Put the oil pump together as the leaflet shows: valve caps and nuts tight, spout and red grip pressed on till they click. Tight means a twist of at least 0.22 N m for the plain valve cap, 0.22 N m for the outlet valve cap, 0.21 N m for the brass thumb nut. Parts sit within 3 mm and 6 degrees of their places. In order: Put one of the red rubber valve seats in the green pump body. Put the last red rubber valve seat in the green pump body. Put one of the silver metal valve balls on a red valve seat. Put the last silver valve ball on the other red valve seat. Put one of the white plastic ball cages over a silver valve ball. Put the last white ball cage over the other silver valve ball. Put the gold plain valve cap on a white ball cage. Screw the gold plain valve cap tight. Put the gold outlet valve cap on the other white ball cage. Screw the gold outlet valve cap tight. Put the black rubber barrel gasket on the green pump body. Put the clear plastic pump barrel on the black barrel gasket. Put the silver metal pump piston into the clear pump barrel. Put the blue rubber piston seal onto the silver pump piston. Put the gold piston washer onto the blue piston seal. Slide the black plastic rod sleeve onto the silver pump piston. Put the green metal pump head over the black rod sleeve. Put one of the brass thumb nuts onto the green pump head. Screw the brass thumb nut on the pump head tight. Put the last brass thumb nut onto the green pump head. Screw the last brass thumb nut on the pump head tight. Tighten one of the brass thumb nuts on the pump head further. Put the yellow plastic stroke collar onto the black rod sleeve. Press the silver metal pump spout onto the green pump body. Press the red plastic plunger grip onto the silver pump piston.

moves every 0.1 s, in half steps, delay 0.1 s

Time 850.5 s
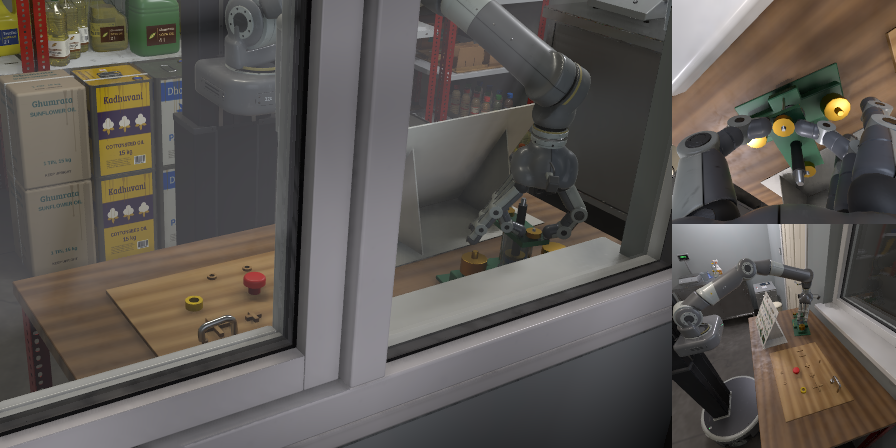C526 R595679616500600500400500495029t500472657i530606671m500524659r470600675e533583688

R498498499500412500500t500500501i500512491r500514491
R500500500500410500500i500511492r500511492
R500500500500418500500i500509493r500515489
R500500500500450500500i500507494r500509493
Ri500505496r500511491
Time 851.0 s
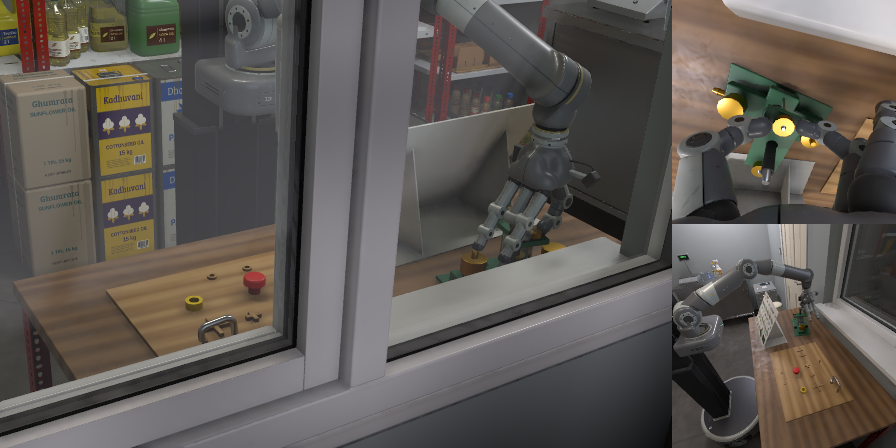C526 R595679616500600500429500429029t500472658i530621660m500525660r470617663e531582686

Ri500504497r500507494
hold
R498500499500496500500t500504500m500496501
R500500500500478500500t500505500r500501499
R500500500500470500500t500505500i500501499m500495500
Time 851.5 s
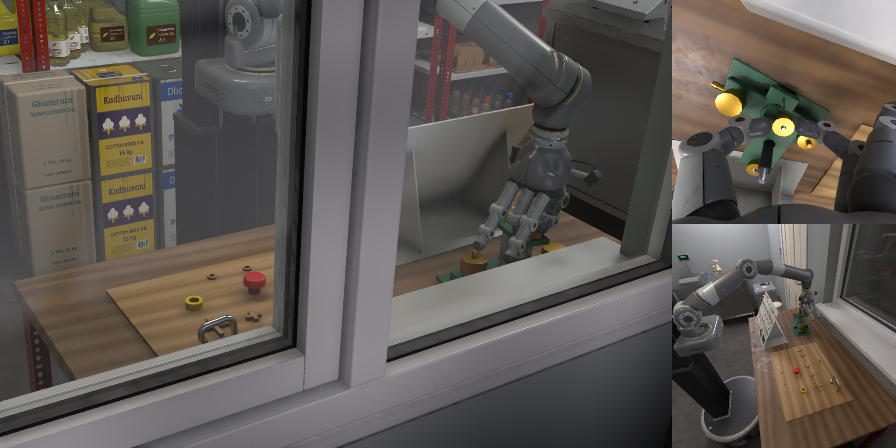C526 R595679616500600500435500424025t500474658i530623658m500523660r470625657e530582686

R498500499500508500500t500500499m500499499
R498500499500554500500t500505497i500499501m500489494r500499501
R500500500500576500500t500512493i500496503m500479488r500496504e504502506
R500500500500580500500t500516491i500492506m500474485r500492507
R500498500500578500500i500492507m500476486r500491507
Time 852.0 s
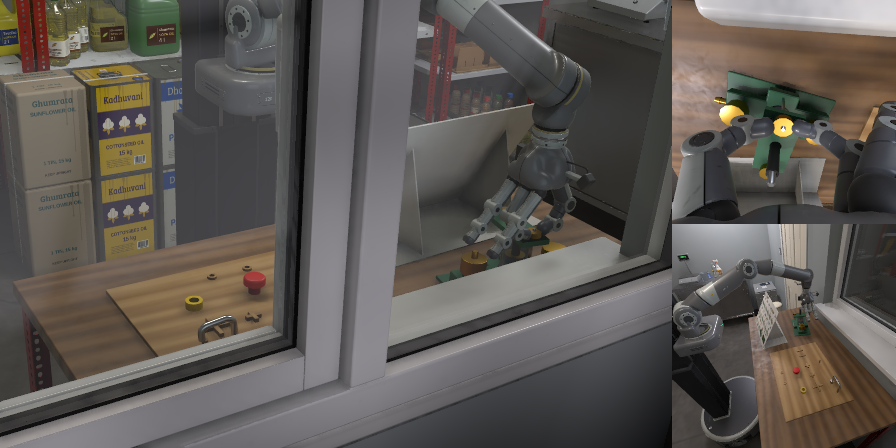C526 R595679616500600500409500459019t500476657i530619662m500519658r470620661e531583687

R502498501500572500500t500517492i500492506m500475486r500492506
R502498501500544500500i500492505r500492506
R500498500500514500500i500492505r500492505
Ri500492505r500493505
Ri500492505r500497502
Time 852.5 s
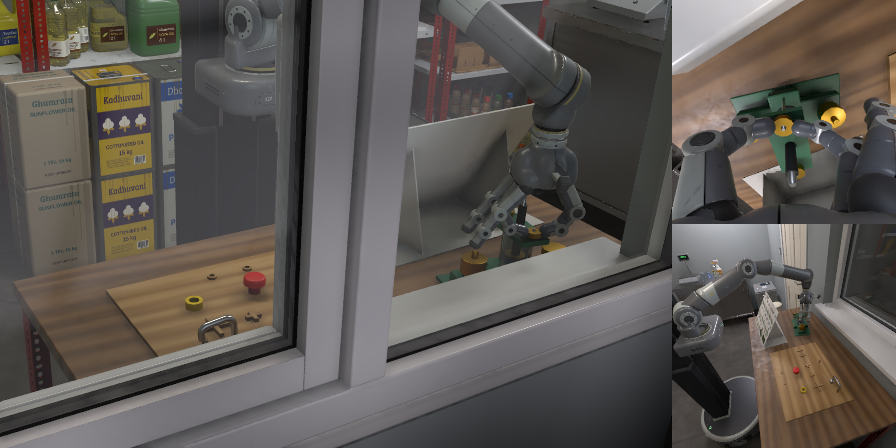C526 R595679616500600500400500493019t500477657i530607670m500520659r470607671e533583688

R500498500500504500500i500492505r500497502
R500498500500526500500i500494503r500501499
R500500500500548500500
R500500500500558500500
R500498500500556500500i500497501
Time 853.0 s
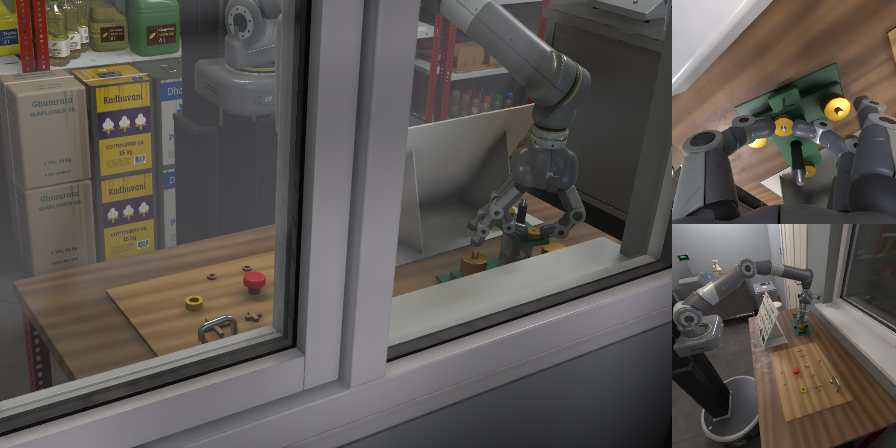C526 R595679616500600500403500523019t500477657i530598675m500520659r470603673e534584689

R500498500500536500500
hold
hold
R500500500500520500500t500512494i500499500m500480490r500503498
R500500500500532500500t500504498m500492497r500501499
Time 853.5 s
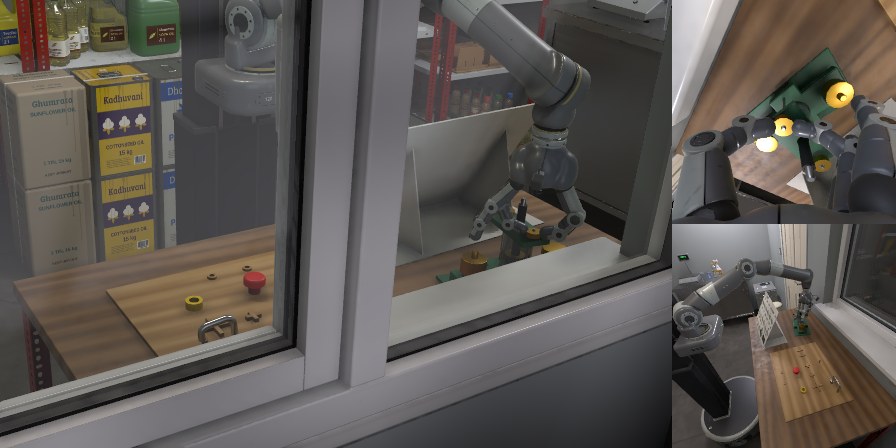C526 R595679616500600500410500544019t500478657i530595676m500520659r470603673e535584690

R500500500500490500500t500499500i500501500m500500501r500501500
R500500500500438500500t500498500i500501500m500501500
R500500500500414500500t500497500m500502500
R500500500500410500500t500497499m500502499r500501499
R500500500500410500500t500497500i500503498m500502499r500502499
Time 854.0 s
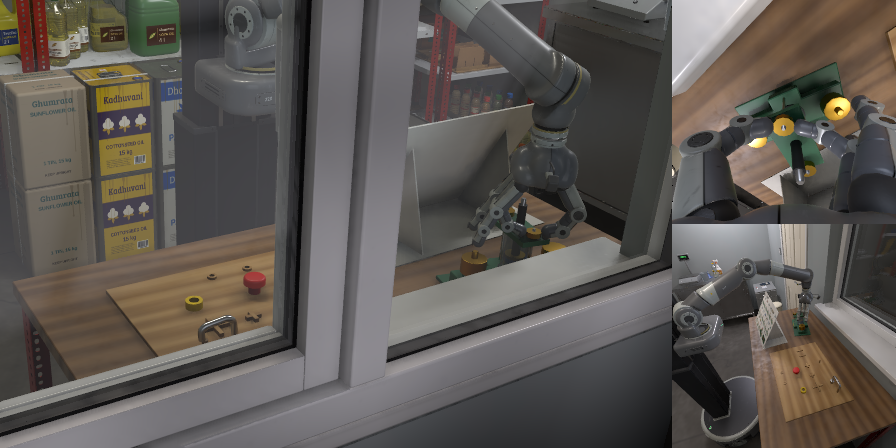C526 R595679616500600500400500495026t500474657i530596676m500524660r470603673e533583688

R499500497500410500500t500498500r500503498
R500500500500412500500t500499500i500509495m500501500r500506496
R500500500500418500500i500515492r500509494
R499500502500450500500t500500501i500516490r500516488
R500500500500484500500i500515489r500513490
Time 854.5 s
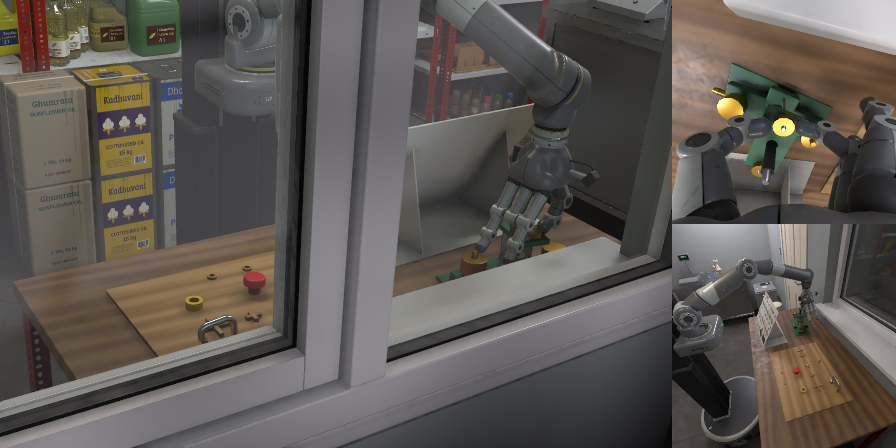C526 R595679616500600500428500431029t500472657i530608669m500524659r470608670e531582686

R500500500i500513490m500501501r500508494
Rr500505496
R498500499500496500500t500505500i500506495m500496500r500510491
R500500500500480500500m500495500r500509492
R500500500500470500500t500505500m500495500
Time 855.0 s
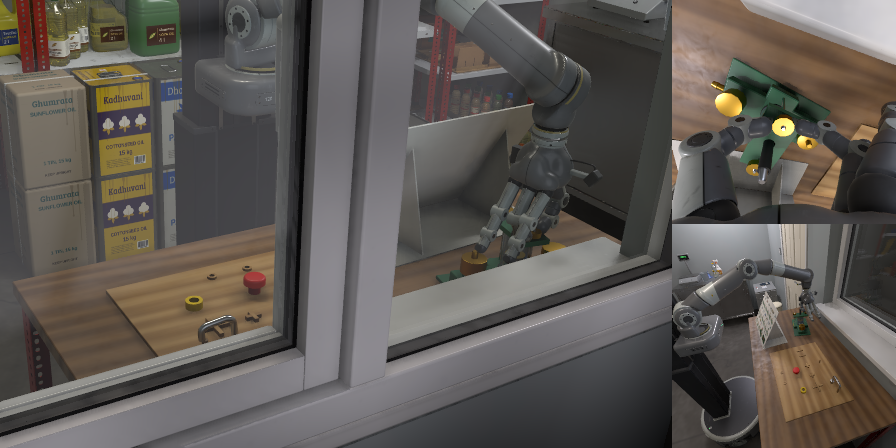C526 R595679616500600500435500424025t500475658i530624657m500523660r470618662e530582685

R498500499500508500500t500502499m500495498r500506495
R498500499500554500500t500508495i500496503m500485492r500501499
R497500501500576500500t500514491i500494505m500476485r500496503
R499500502500580500500t500517491i500492506m500474484r500492507
R499498502500578500500t500517491i500492506m500474484r500492506
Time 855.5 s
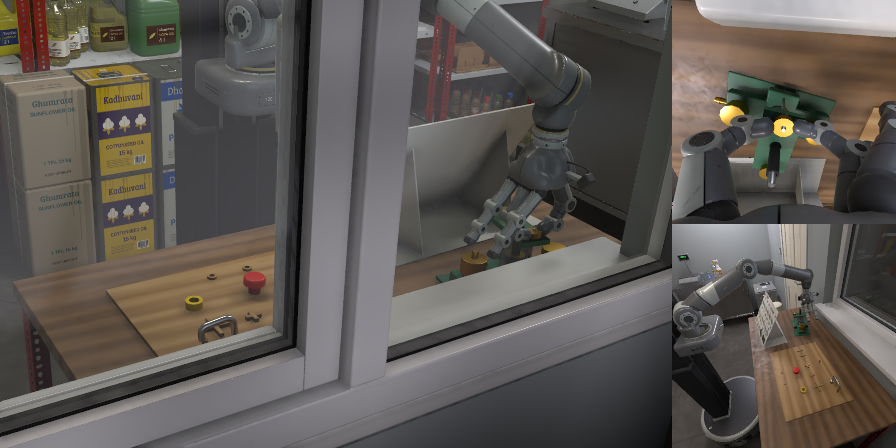C526 R595679616500600500409500459021t500476657i530619661m500521659r470618663e532583687

R499496502500572500500i500492506m500474485r500492506
R500496500500544500500i500492505r500492505
Ri500492505r500492505
R499498502500502500500i500492505r500492505
Ri500494504r500492505
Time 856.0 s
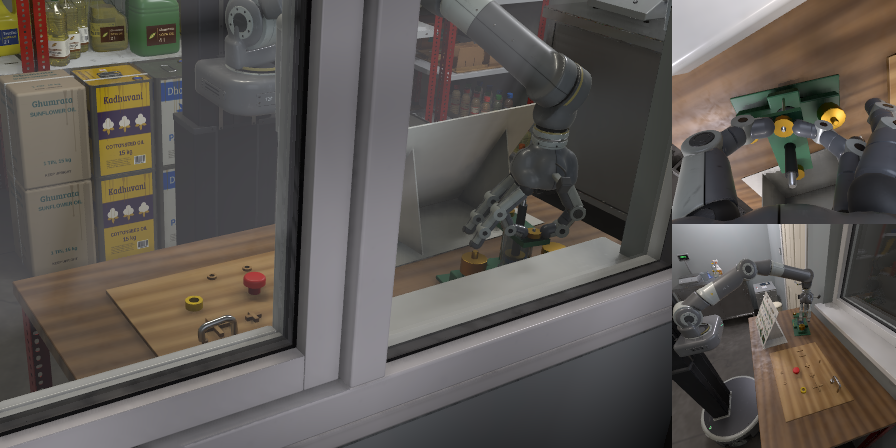C526 R595679615500600500400500492021t500476657i530608668m500520659r470607670e533584688

R499496502500504500500i500494504r500493504
R500498500499526497500i500494504
R500498500499550497500i500493504
R499496502500560500500i500493504r500498501
R499498502500556500500
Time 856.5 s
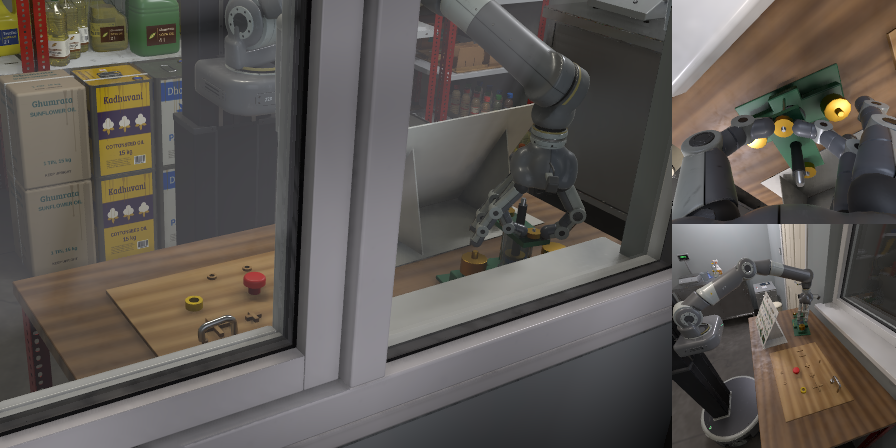C526 R595679615500600500403500524021t500476657i530598675m500520659r470599675e534584690

R501498503500534500500
Rt500515493i500498501m500476487r500498500
Rt500516492m500475486
R500498500500500500500i500499500m500474485r500498500
R500498500500504500500t500513494m500479489r500498501
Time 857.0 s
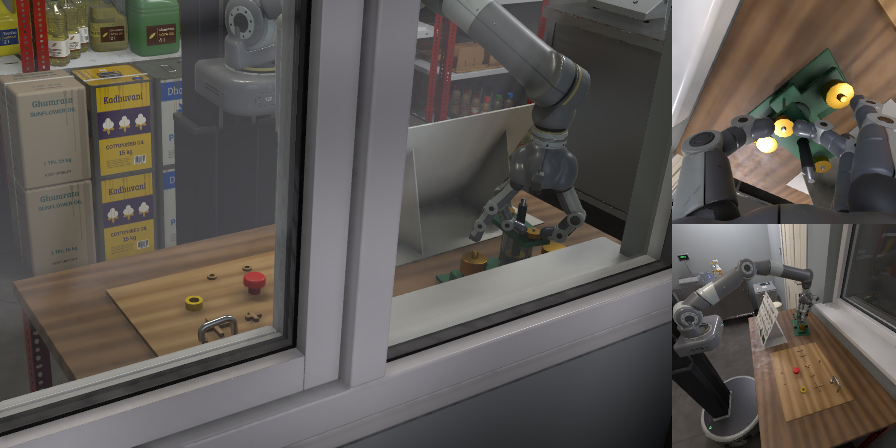C526 R595679615500600500408500538021t500477657i530594677m500521659r470596675e535584690

R499498502500520500500t500504498m500492497r500500501
R501498503500530500500t500499500i500501500m500500501r500501500
R502498501500488500500t500498500m500501500
R500500500500438500500t500497499m500502499
R500500500500414500500e484494484
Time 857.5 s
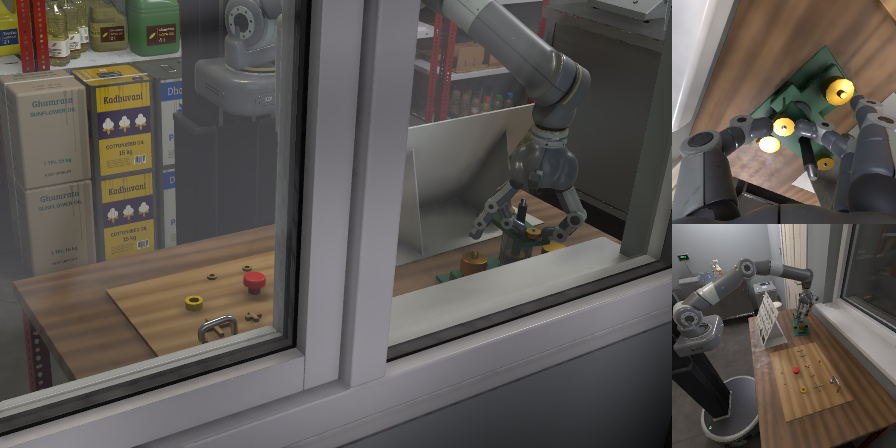C526 R595679616500600500404500529026t500474657i530595676m500523660r470597676e535584690

R498500499500410500500t500498500m500501499
R500500500500410500500t500499500i500504498r500504498
R500500500500412500500i500507496m500501500r500507497
R500500500500412500500i500516491r500516491
R498500499500418500500i500514492r500513492
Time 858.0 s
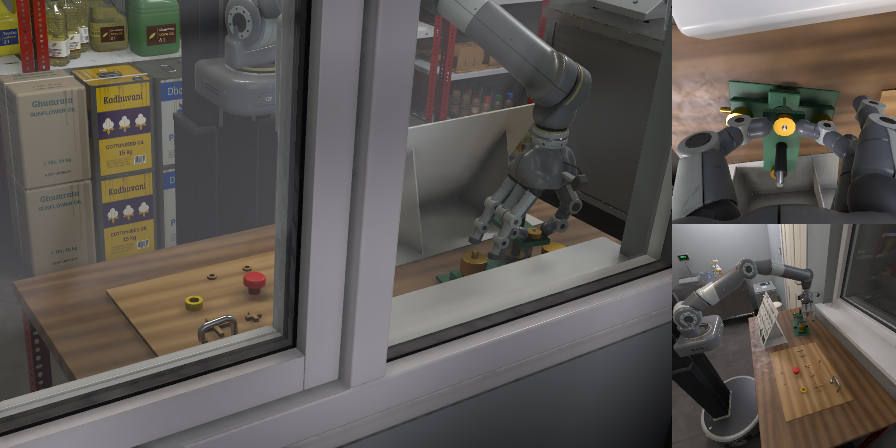C526 R595679616500600500416500446029t500473657i530602673m500525660r470604672e531583686

R498500499500450500500t500500501i500514491r500512492
R500498500500484500500i500512491r500511492
Ri500511491r500510492
R500500500i500509493r500508494
Rr500504496
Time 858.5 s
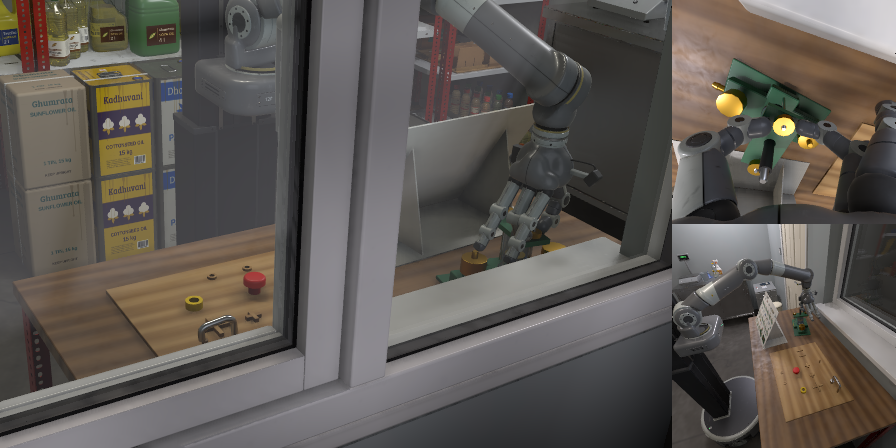C526 R595679616500600500430500429029t500472658i530621660m500525660r470621661e530582685

R498500499500500500500i500503498r500504496
Rt500502500i500501499m500499500
R500500500500486500500t500505500m500496500
R500500500500466500500
R500500500500492500500t500504500m500496500
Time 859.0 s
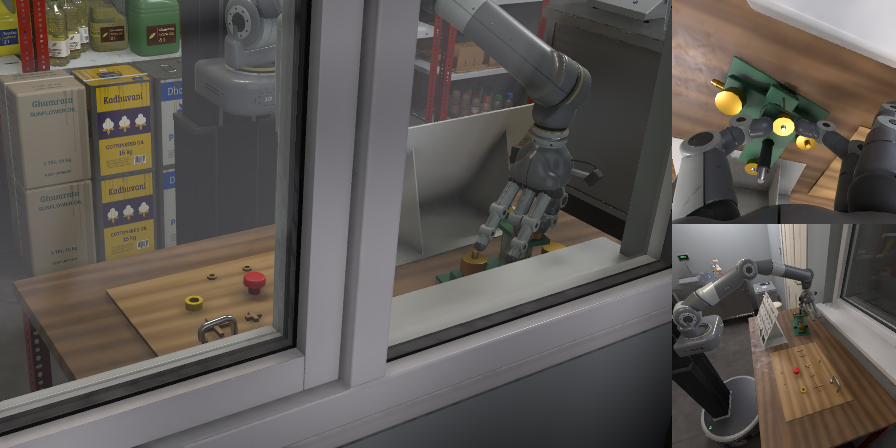C526 R595679616500600500439500421024t500475658i530622660m500522660r470624657e530582685

R500500500500542500500t500500499m500499499
R500500500500572500500t500507496i500500499m500488494r500496504
R500500500500580500500t500513493i500497502m500479488r500493506
R500500500500578500500t500516491i500494505m500475485r500493506
R500498500500576500500i500494505m500476486r500492506
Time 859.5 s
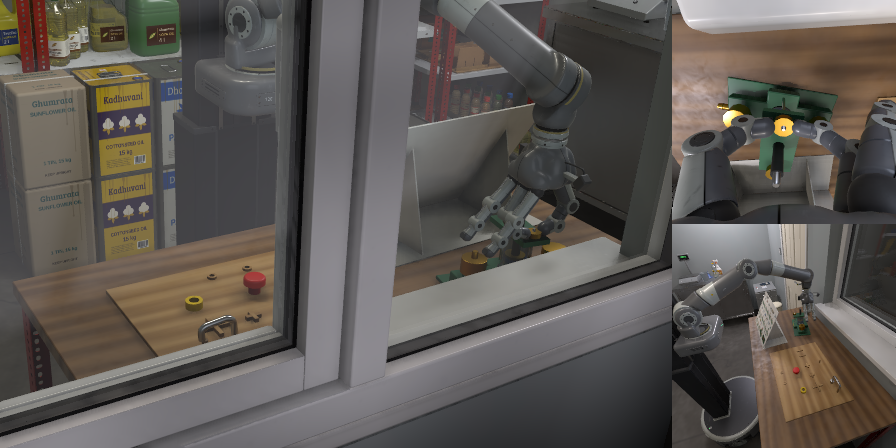C526 R595679616500600500405500468020t500477657i530615665m500520659r470619662e532583687

R500498500500554500500t500516492i500495503m500475486r500492506
R500498500500522500500i500496503r500492506
Ri500496502r500492505
Ri500494503r500492505
R500498500498502499500i500496502m500474485r500492505
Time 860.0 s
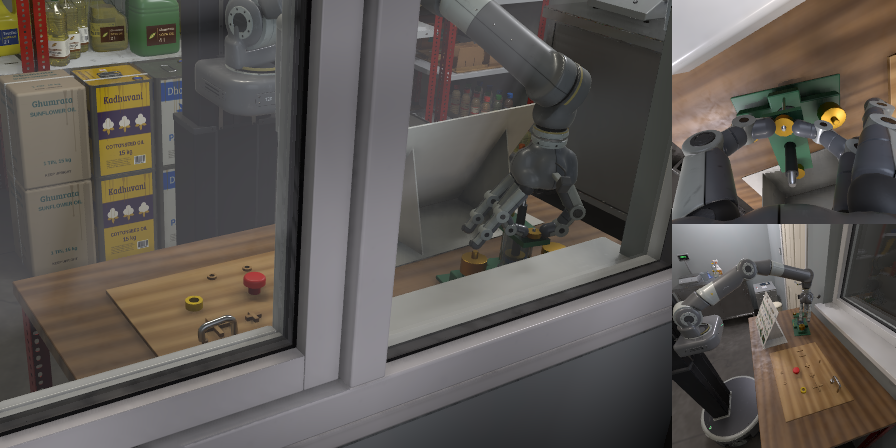C526 R595679616500600500400500492019t500478657i530607670m500520659r470607670e533584688

R500498500500520500500i500494503r500492505
R500498500500544500500i500493504r500493504
R500500500500558500500
R500498500500560500500i500494503r500498501
R500500500500542500500
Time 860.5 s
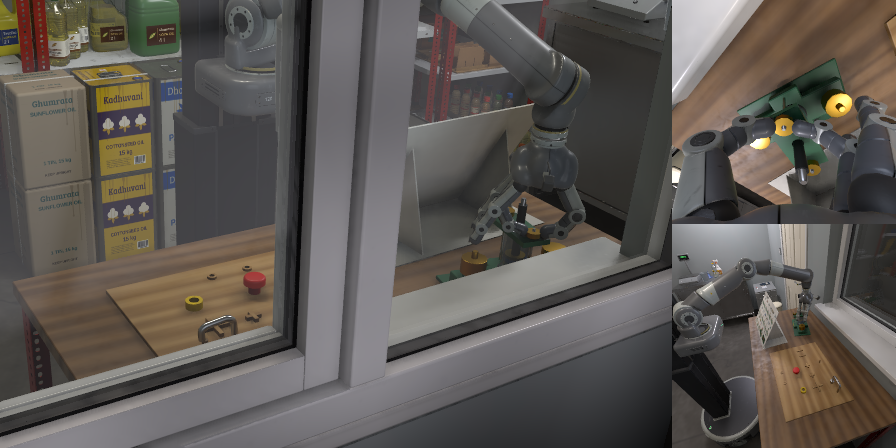C526 R595679616500600500405500531019t500478657i530598675m500520659r470599675e535584690

R500500500500518500500
hold
Ri500498501r500499500
R500498500499502502500t500514493m500476487
R500500500499516502500t500507497i500499500m500488495
R500500500500534500500t500499500i500501499m500499500r500501500
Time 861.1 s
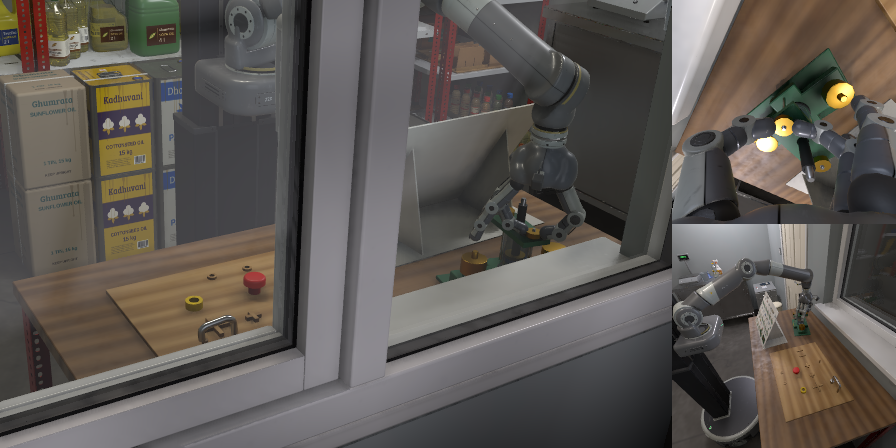C526 R595679616500600500407500538019t500478657i530596676m500520659r470598675e535584690

R500500500500506500500t500498500m500501500
R500500500500452500500t500497499m500502499
R500500500500420500500t500497499m500502499
R498500499500410500500
R500500500500410500500
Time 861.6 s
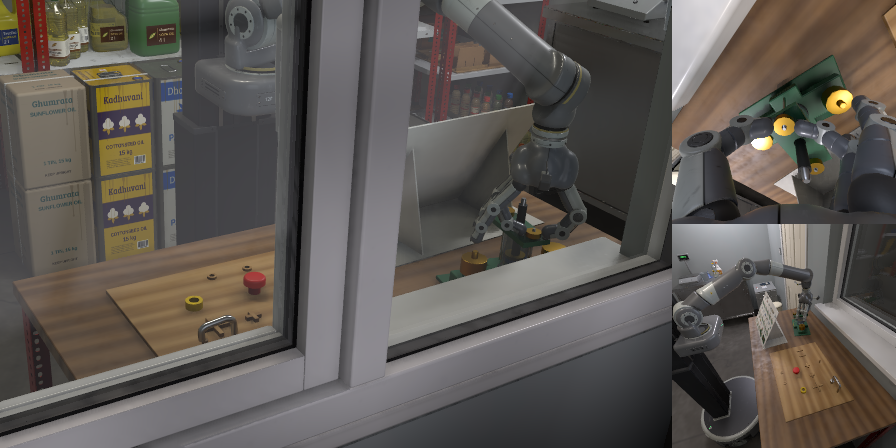C526 R595679616500600500400500509026t500474657i530596675m500524659r470599675e534583689

R500500500502412501500
R500500500500412500500e483498482
R500500500500412500500t500500501i500510495r500510494
R498498499500438500500i500516491m500501501r500517489
R499500502500476500500i500516490r500519487
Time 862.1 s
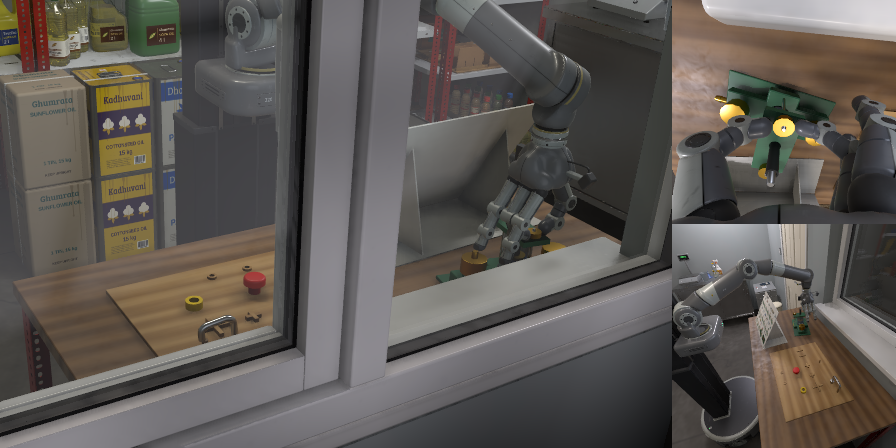C526 R595679616500600500423500436028t500473657i530598675m500524659r470600674e530583686

Rt500500501i500516489r500514490
R500500500i500512492r500509493
Rt500502500i500511492m500499500r500508494
R498500499500486500500t500505500i500506495m500495500
R500500500500466500500
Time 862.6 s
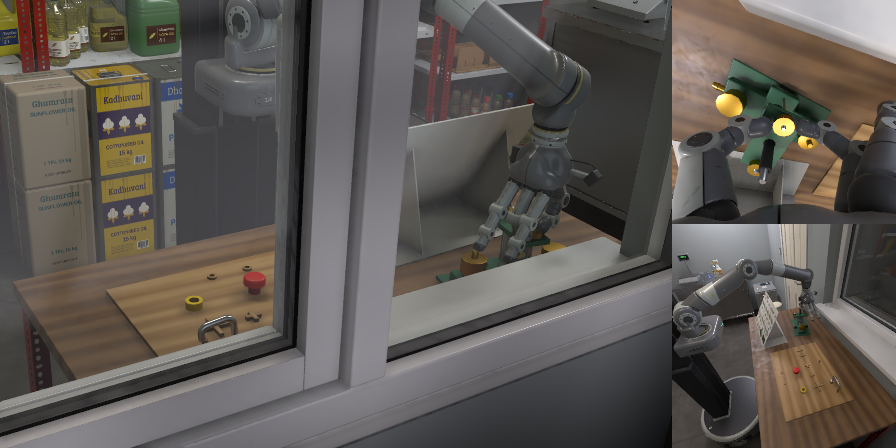C526 R595679616500600500431500428027t500474658i530623659m500524660r470623658e530582685

R500500500500494500500t500499500m500495500
R498500499500544500500t500503498i500499501m500493497r500499500
R497500501500572500500t500510494i500494505m500483490r500497503
R499500502500578500500t500517490i500493506m500475484r500494505
R502500501500578500500t500517491i500492506r500493506
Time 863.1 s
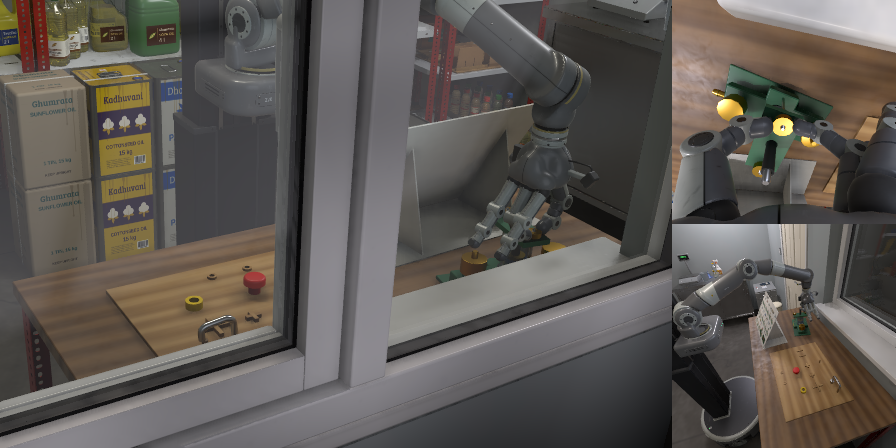C526 R595679616500600500414500448020t500476657i530621660m500519659r470620661e531583687

R502498501500576500500t500517492i500492506m500476486r500492506
R500498500500554500500i500492506r500492506
R500498500500524500500i500492505m500475486
Ri500492505r500498501
Ri500492505
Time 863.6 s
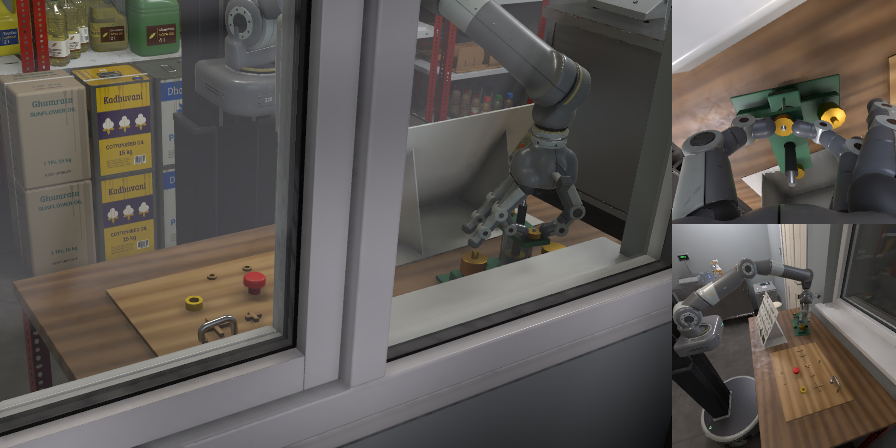C526 R595679616500600500400500492019t500478657i530609669m500520659r470609670e533583688

Ri500492505
R500500500500520500500i500492504
R500500500500546500500
R500500500500560500500
R500500500500562500500i500496502r500504497
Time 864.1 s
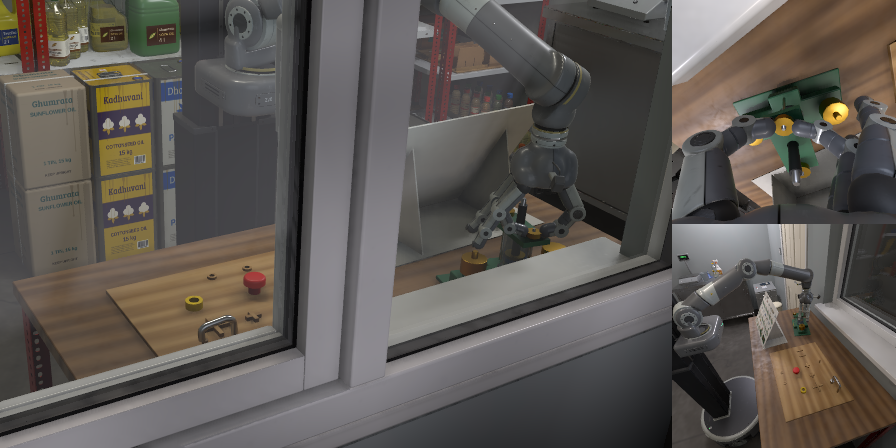C526 R595679616500600500401500514019t500478657i530598675m500520659r470603673e534583689

R500500500500544500500
hold
hold
R500500500500524500500t500514493m500476487
R500500500500534500500t500506497m500488495r500503498
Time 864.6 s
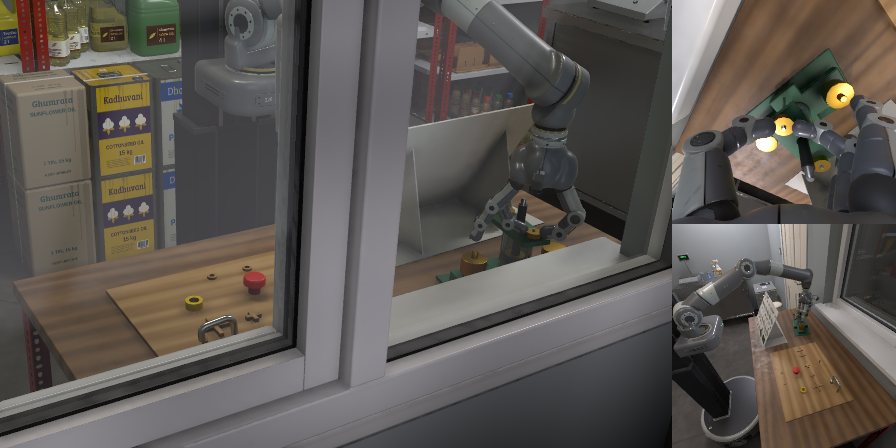C526 R595679616501600500408501539019t500478657i530595677m500520659r470601674e535584690

R501500498499492502500t500499500m500499500r500501500
R501500498499440502500t500498500m500501500
R500502500500416500500t500497500m500502500
R500502500500412500500t500497500m500502500
R500500500500412500500t500497500i500506497m500502500r500505497
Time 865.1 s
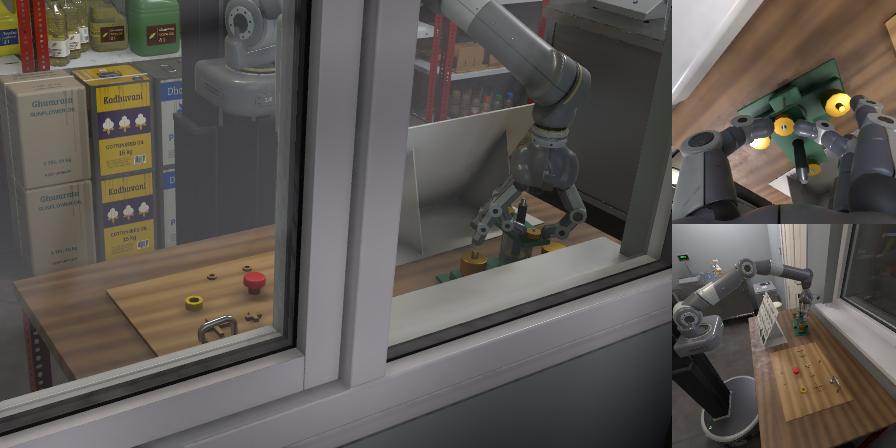C526 R595679616500600500400500503025t500475657i530595677m500523660r470602674e533583689

R500500500502412501500m500501499
R500500500502412501500
R498500499500418500500i500512493m500501500r500509494
R500498500500450500500t500500501i500516490r500509494
R499498502500484500500i500516490
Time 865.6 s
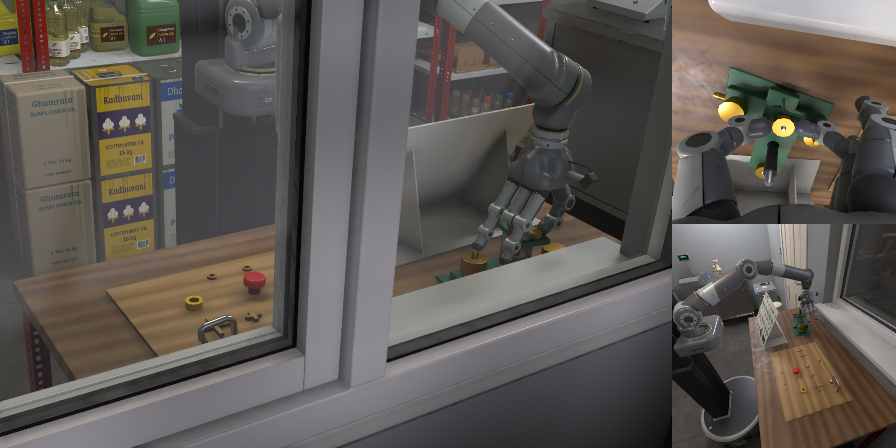C526 R595679615500600500425500434028t500473657i530602673m500524659r470607671e531583686

Ri500514490r500506495
R500500500i500510492r500505496
Ri500507494r500505496
Rr500506496
Rt500502500m500499500r500511491
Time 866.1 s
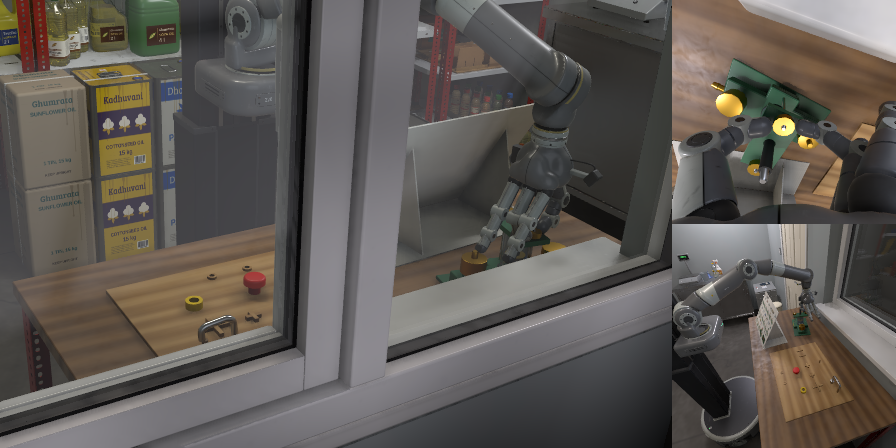C526 R595679616500600500430500429029t500473658i530623658m500525660r470615666e530583686

R500500500500484500500t500505500i500501499m500496500r500509492
R500500500500466500500
R498500499500494500500t500501500m500496500
R498500499500542500500t500503498i500499501m500493497r500499501
R498500499500572500500t500510494i500493506m500483491r500493506
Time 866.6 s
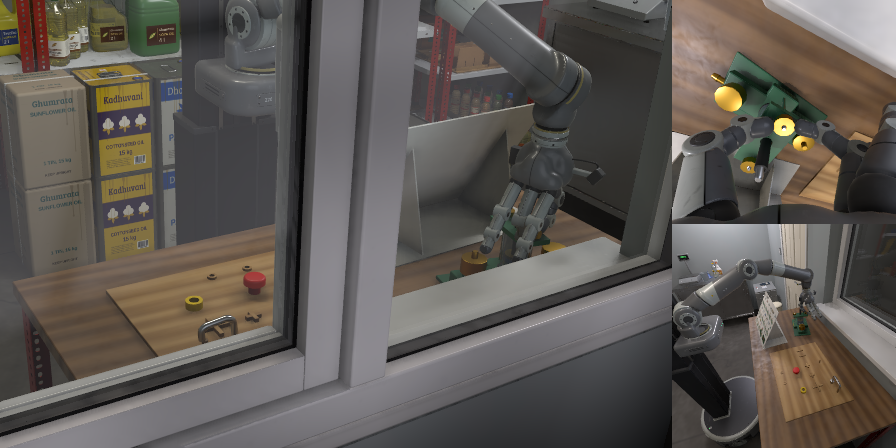C526 R595679616500600500433500425024t500475658i530624657m500523660r470624657e531583686

R500500500500578500500t500516491m500476485
R500500500500578500500t500516491i500492506m500477486r500492506e506500506
R500500500500578500500t500517492i500492506m500476486r500492506
R500498500500556500500i500492506m500475486r500492506
R499500502500524500500i500492505r500492505
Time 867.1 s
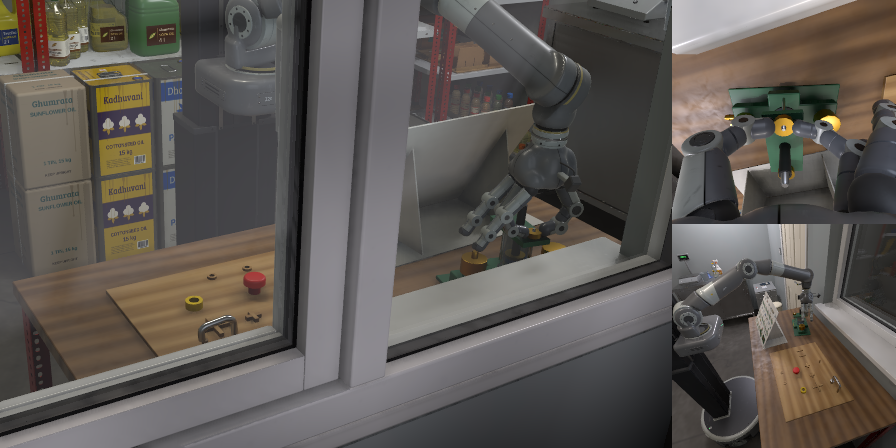C526 R595679615500600500401500487020t500477657i530614665m500520659r470614666e533583687

Ri500492505r500492505
Ri500492505r500492505
Ri500492505r500492505
R501500509500518500500i500492505r500492504
R499500508500542500500
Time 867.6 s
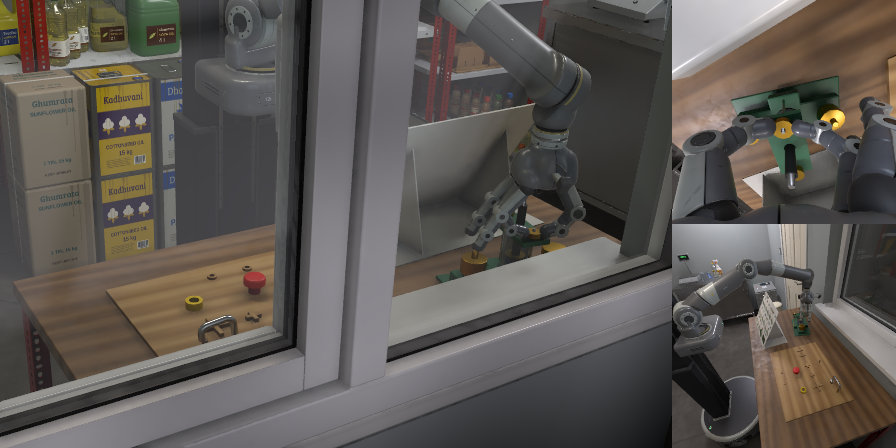C526 R595679615500600500400500494018t500478657i530602673m500519659r470602673e533583688

R501500509500556500500
R501500511500558500500i500499500r500496501
R503500511500542500500
R502500507
Ri500498500
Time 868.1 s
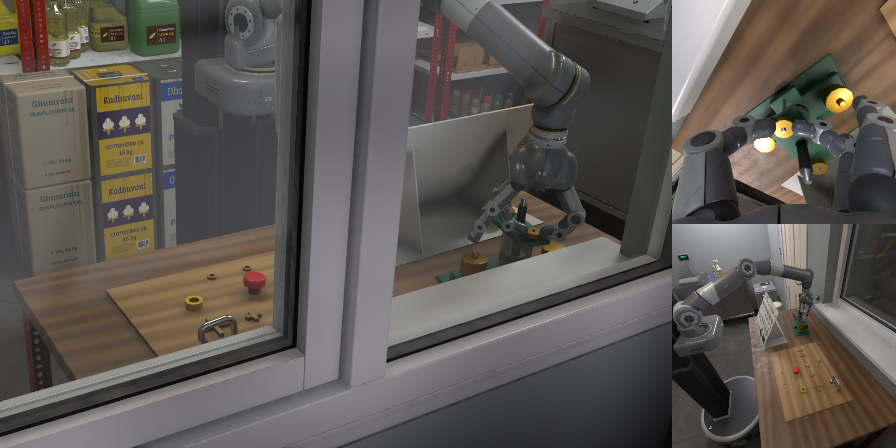C526 R595679615501600500406501535019t500478657i530598675m500520659r470595676e534583689

hold
Rt500514493i500497501m500477487
R502500507502502501500t500506497i500501500m500489495
Rt500499500i500502500m500499500
Rt500498500m500501500
Rt500497500m500502500
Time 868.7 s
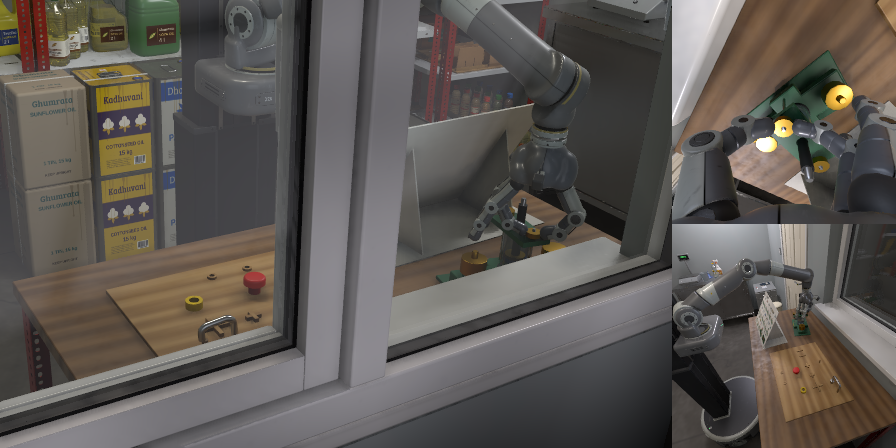C526 R594679615500600500407500537021t500476657i530597675m500521660r470594676e534584689

R501488503t500497500m500503500
R501466503500498500500t500494500i500510494m500507500r500511495
R499450504498492499500i500515491r500520489
R496450507499484502500t500496501i500516490
R494456513499470502500i500516489r500516490
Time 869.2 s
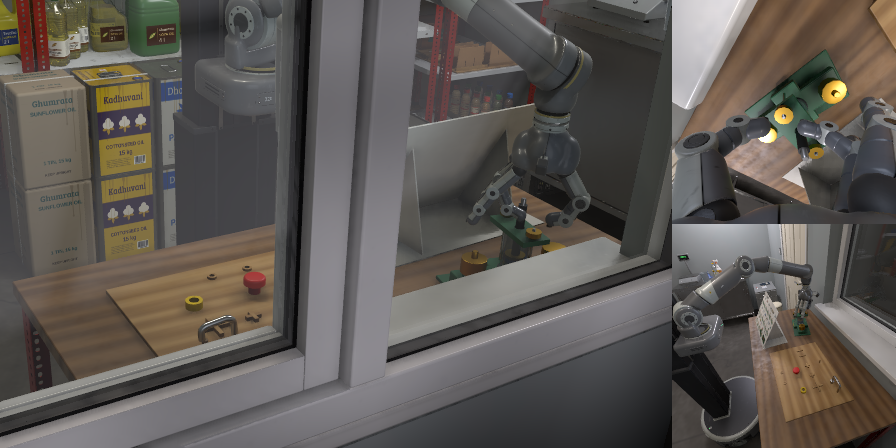C526 R594670617500600500405500531035t500470657i530610668m500528660r470610668e533579691

R494464519500456500500i500513490r500512492
R490466524500446500500i500510492r500510492
R489470526502442501500
R489476526502440501500r500504496
R491482529500440500500i500501499
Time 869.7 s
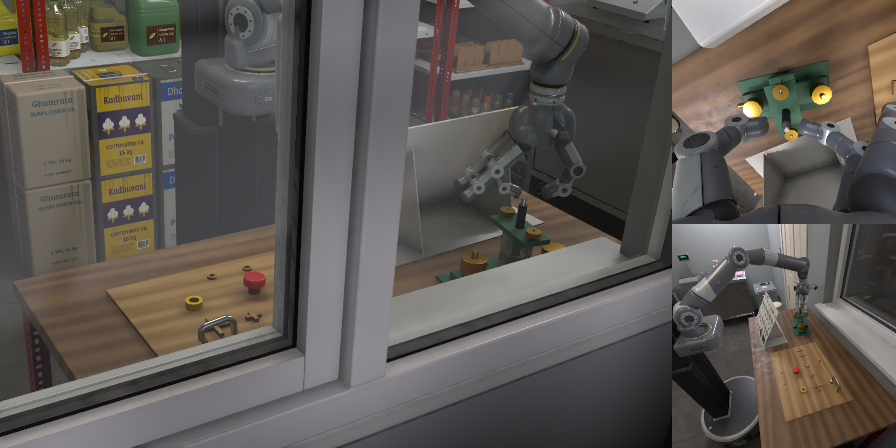C526 R592661623500600500402500480036t500469658i530624657m500529660r470621660e529568695

R491486529500442500500r500505496
R491490529499442502500r500503497
R489496528499440502500r500503497
R491498529502438501500r500501499
R491498529502440501500
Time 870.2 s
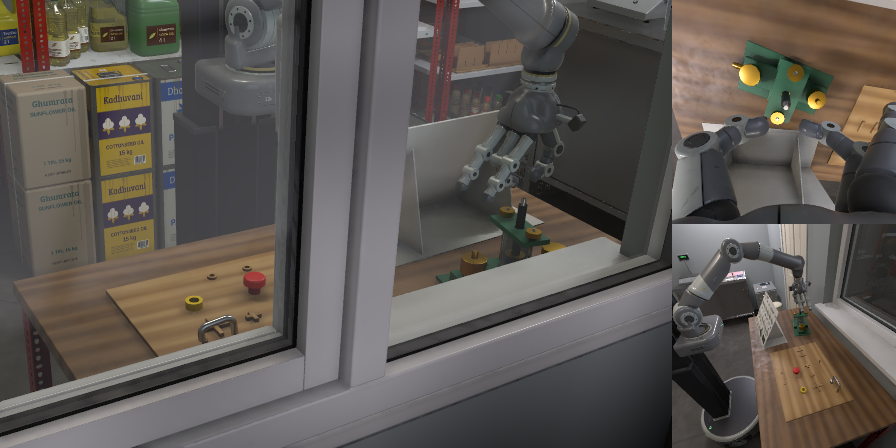C526 R589659630500600499425500434036t500469658i530625657m500529660r470624657e524560698

R490500524500446500500
R491502522500454500500
R494500519500462500500
R496512513502468501500
R497528510502474501500
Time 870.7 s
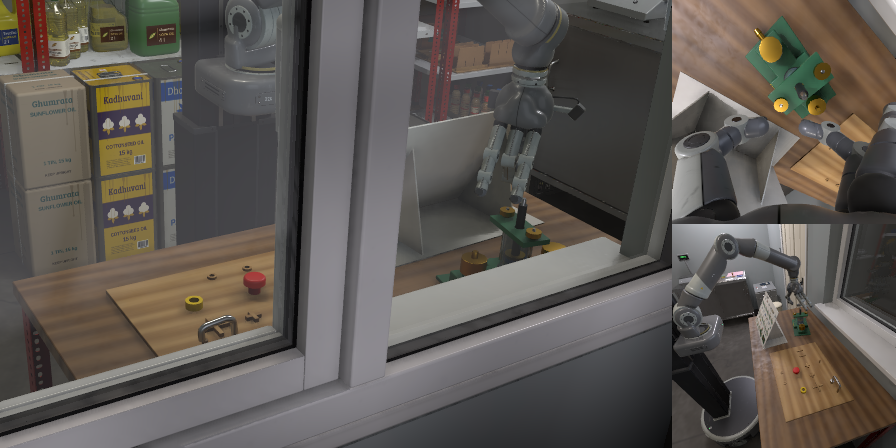C526 R587660636500600500465500406036t500469658i530625657m500529660r470625657e520555699

R496546507500486500500
R499552504500496500500
R499548502
R500538500e502514486
R500520500
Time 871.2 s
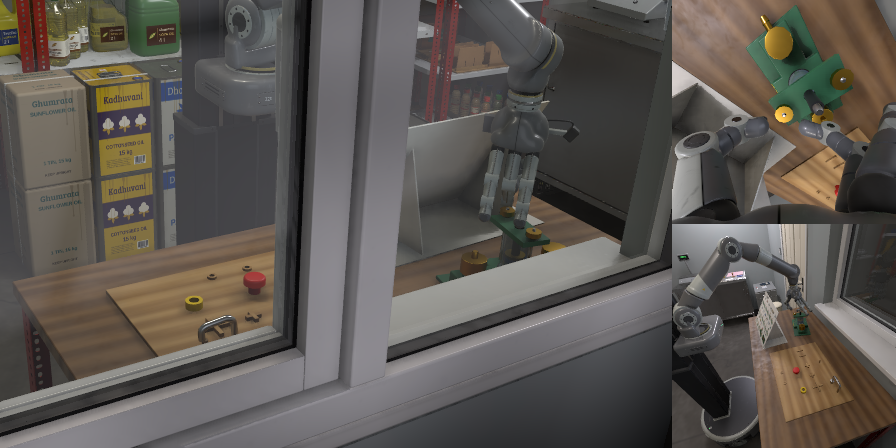C526 R587673637500600500471500404036t500469658i530625657m500529660r470625657e521559696

R498506499
hold
hold
hold
hold
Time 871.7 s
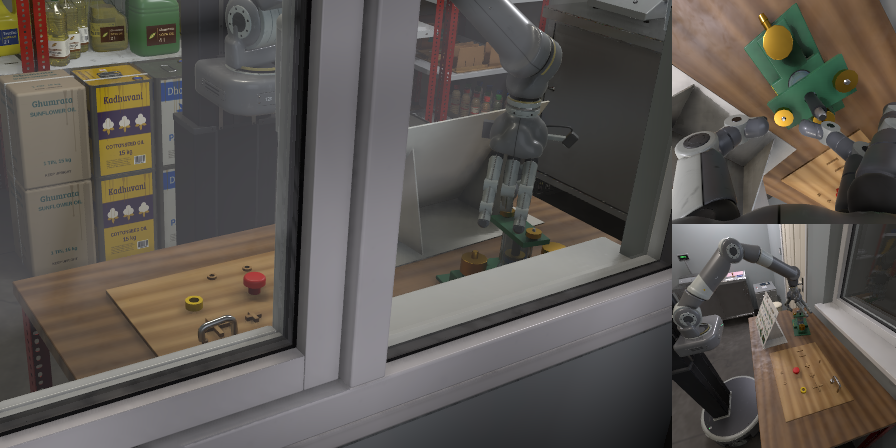C526 R587673637500600500471500404036t500469658i530625657m500529660r470625657e521559696

R500500500
hold
Rt500503500m500498500
R500508500t500502499i500499501m500497499r500499501
R500520500t500502500i500500499m500499500r500499500
R500526500t500502499i500499501m500496499r500499501
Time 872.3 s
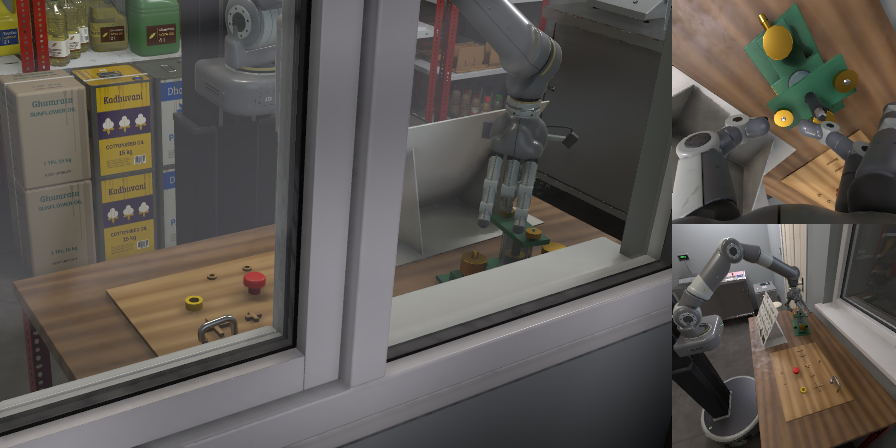C526 R587675637500600500471500404033t500471658i530624657m500527660r470625657e522560695

R500524500t500501500i500501499m500499500r500501499
R498514499t500501499i500499501m500496499r500500501
Rt500500501i500501500m500501501r500501500
Rm500501501
R500500500
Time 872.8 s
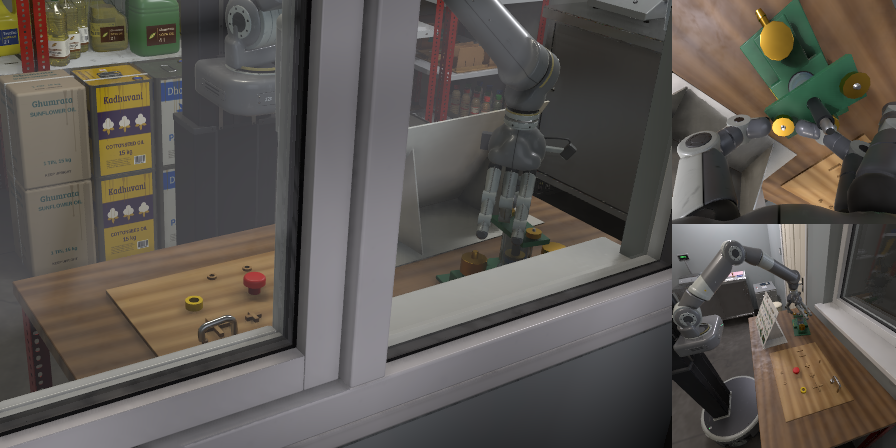C526 R587679637500600500471500404030t500472658i530625657m500525660r470624658e522561694

Rt500503500m500498500
Rt500505500m500495500
R500500500500504500500t500505500
R500500500500534500500t500499500m500495500
R500500500500572500500t500500499m500497499
